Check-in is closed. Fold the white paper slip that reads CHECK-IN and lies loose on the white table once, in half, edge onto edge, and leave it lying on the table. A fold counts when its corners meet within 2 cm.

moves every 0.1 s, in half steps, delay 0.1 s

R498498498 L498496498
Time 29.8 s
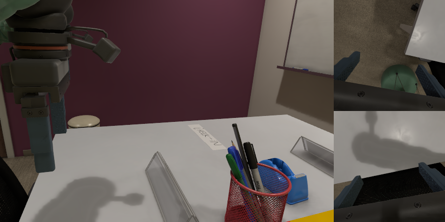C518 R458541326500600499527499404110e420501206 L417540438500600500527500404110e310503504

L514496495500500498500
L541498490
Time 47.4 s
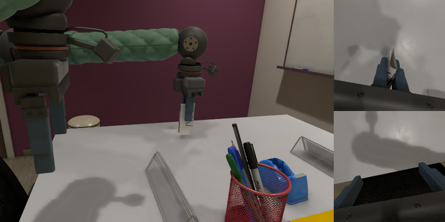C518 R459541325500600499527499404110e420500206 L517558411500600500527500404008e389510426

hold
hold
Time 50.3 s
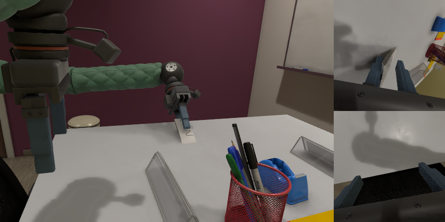C518 R459541325500600499527499404110e420500206 L516568413521568430519427434037e378537444

L491488511535502509500
L490492523537500511522
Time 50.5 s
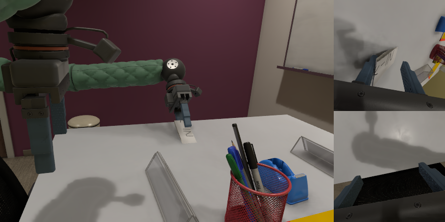C518 R459541325500600499527499404110e420500206 L516567413518575436520434428057e379534443

R498498502 L492488519537500511500e528446460
L492490519535500509514
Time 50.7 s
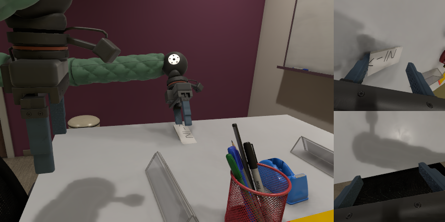C518 R459541325500600499527499404110e420500206 L516567415515584448523446419079e380529442

L493476515535500509500
L491466511535500509508
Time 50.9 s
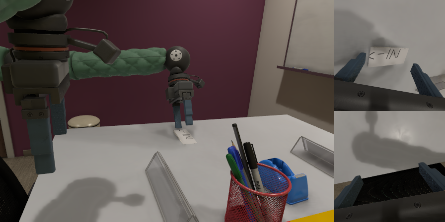C518 R459541325500600499527499404110e420501206 L515566418511591459525458413093e381524442

L488452501530500503500
L481444492524498496504
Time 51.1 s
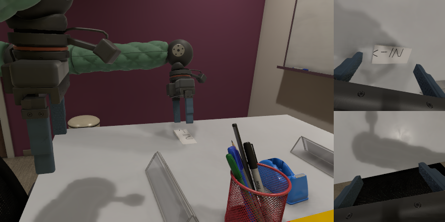C518 R459541325500600499527499404110e420500206 L515563419508596472526470408101e383519440

L467450483521498492500
R498496504 L452458474523498490503e476488540
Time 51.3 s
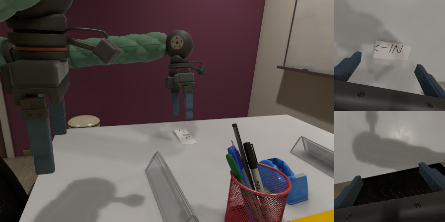C518 R459541325500600499527499404110e420500206 L513557418509598481526479406105e381516443

L443472465523498490500e476486540
R498496502 L441480463523498490500e477494534
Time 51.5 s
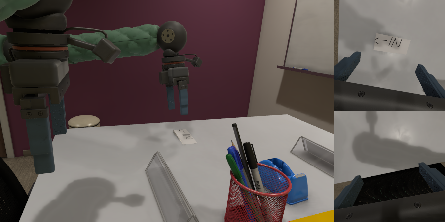C518 R459541325500600499527499404110e420501206 L508553415513599490526486405108e378514449

L449488467519498492500e486496521
R498498500 L458494474514500495500e495502508
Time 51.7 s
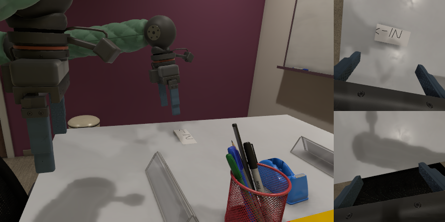C518 R459541325500600499527499404110e420500206 L502551411517598499527494404108e374512455

L475496486508500497500
L490498495
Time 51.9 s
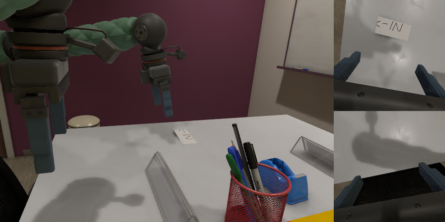C518 R459541325500600499527499404110e420500206 L498550408520598505527499404108e372511458

hold
hold
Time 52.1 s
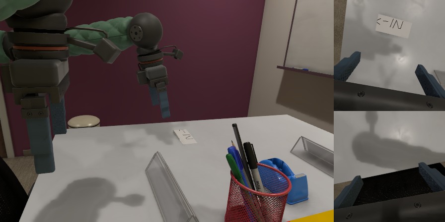C518 R459541325500600499527499404110e420500206 L497551408520598506527500404108e371511458

hold
hold
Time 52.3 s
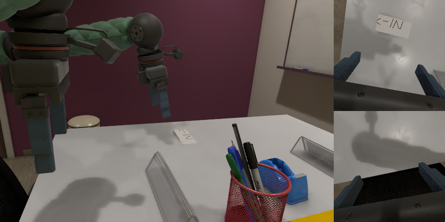C518 R459541325500600499527499404110e420500206 L497551408520598506527500404108e371511458

L498496500
L500496500
hold
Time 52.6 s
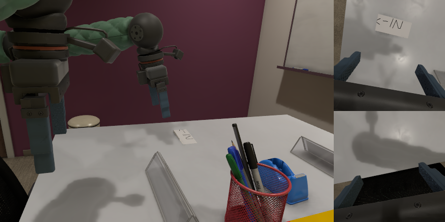C518 R459541325500600499527499404110e420500206 L497550407520598506527500404108e371511458

L498496500
hold
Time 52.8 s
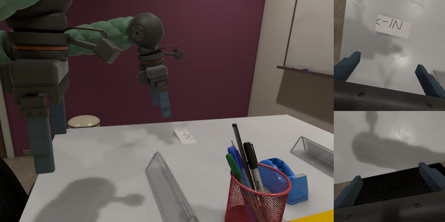C518 R459541325500600499527499404110e420500206 L497550407520598506527500404108e372511458

hold
hold
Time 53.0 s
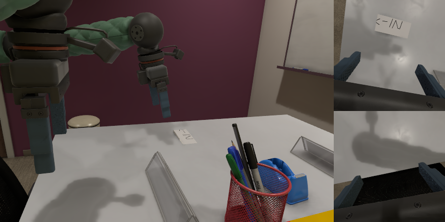C518 R459541325500600499527499404110e420500206 L497550407520598506527500404108e372511458

hold
hold
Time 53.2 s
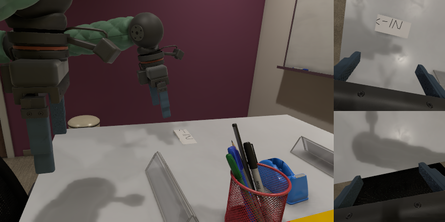C518 R459541325500600499527499404110e420500206 L497550407520598506527500404108e372511458

hold
hold
